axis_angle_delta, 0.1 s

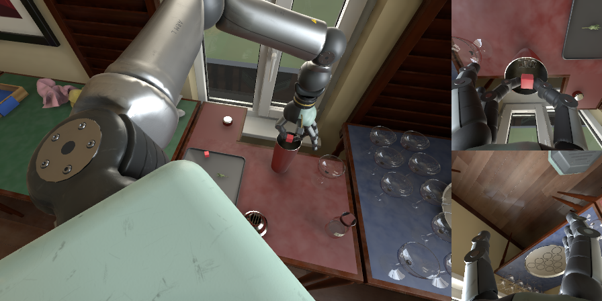R 424 -541 1082, 0 0 -100, 0 100 0, 126, tips 0 -75 145, 23 74 147, 0 74 147, -23 74 147. L 557 286 936, 0 0 -100, -56 83 1, 16, tips 0 18 145, 23 -82 143, 0 -16 146, -23 -83 143. Base. Head 52 53. Camera 100 57 1479, 37 47 -80, 79 -62 0

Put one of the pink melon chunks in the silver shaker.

right position: 0.0 0.0 0.0; rotation: -0.63 -0.78 0.01 0.1
left position: 0.0 0.1 0.2; gripper: 0.2; thumb: 0.0 -0.2 0.0; index: 0.0 0.0 0.0; middle: 0.0 0.3 -0.1; ring: 0.0 0.0 0.0
base: 0.0 0.0 0.0
